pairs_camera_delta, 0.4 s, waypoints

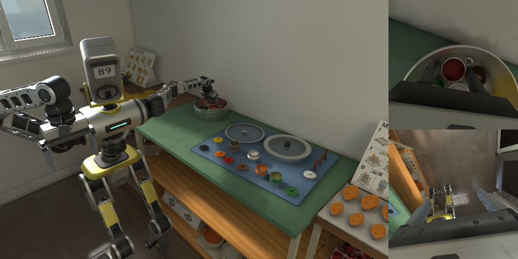R -343 84 770, 4 87 49, -76 34 -55, 110. L 136 -188 1906, 33 61 72, 74 31 -60, 63. Base. Camera 1641, -4 -87 -49

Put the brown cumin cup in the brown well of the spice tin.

L: position x=+0 y=-8 z=-4 grip=-2 | base forward=+0 left=+0 turn_left=+0.0
